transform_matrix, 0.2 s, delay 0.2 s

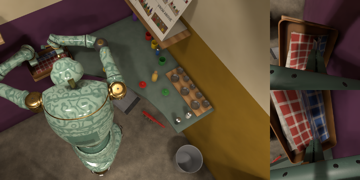R 550 127 86, 31 11 -94, 88 33 33, 2. L 487 296 87, 31 11 -94, 88 34 33, 2. Base. Camera -429 -209 1451, 39 -10 -91, -17 -99 3
right matrix: -0.352 0.884 0.308 0.550 0.936 0.334 0.112 0.127 -0.004 0.328 -0.945 0.086; gripper: 0.002
left matrix: -0.356 0.882 0.308 0.487 0.934 0.337 0.115 0.296 -0.002 0.329 -0.944 0.087; gripper: 0.002
base: 0.000 0.000 0.000

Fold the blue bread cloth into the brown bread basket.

right matrix: -0.354 0.913 0.200 0.535 0.935 0.349 0.063 0.119 -0.012 0.210 -0.978 0.067; gripper: 0.001
left matrix: -0.362 0.910 0.204 0.471 0.932 0.353 0.078 0.289 -0.001 0.218 -0.976 0.070; gripper: 0.000
